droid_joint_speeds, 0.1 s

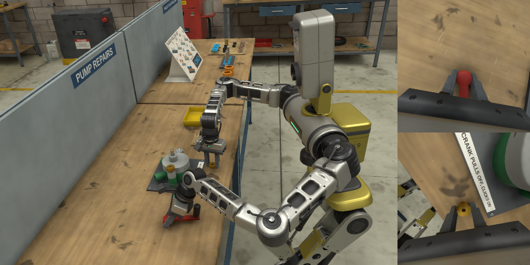R joints 91 40 -93 112 -90 88 11, 400 -133 880, 0 0 -100, 87 -49 0, 31. L joints 70 31 -70 88 -131 76 44, 598 135 866, 52 -5 -85, -15 -99 -3, 31. Torso joints 343. Base. Camera 517 1006 1725, -5 -86 -51, -99 11 -8

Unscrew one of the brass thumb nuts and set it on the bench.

[-0.08, 0.01, -0.05, 0.01, -0.10, -0.07, 0.00, 1.00, 0.00, 0.00, 0.00, 0.00, 0.00, 0.00, 0.00, 0.81, 0.000, 0.000, 0.000, 0.00]
